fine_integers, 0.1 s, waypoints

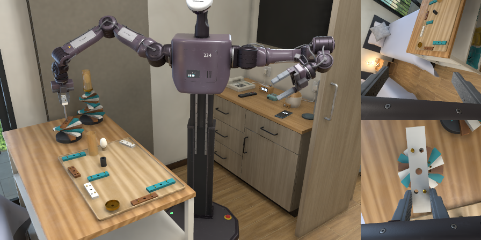R 64 -749 257, -20 -12 -97, -49 87 -1, 29. L 387 331 473, 20 -84 -50, -55 33 -77, 110. Base. Camera 1786 100 951, -91 -11 -41, -12 99 0
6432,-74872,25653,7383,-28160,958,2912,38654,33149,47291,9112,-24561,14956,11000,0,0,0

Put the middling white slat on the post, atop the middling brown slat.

5662,-75404,24715,7221,-28169,981,0,38689,33150,47271,9010,-24560,14930,11000,-35,2,-4
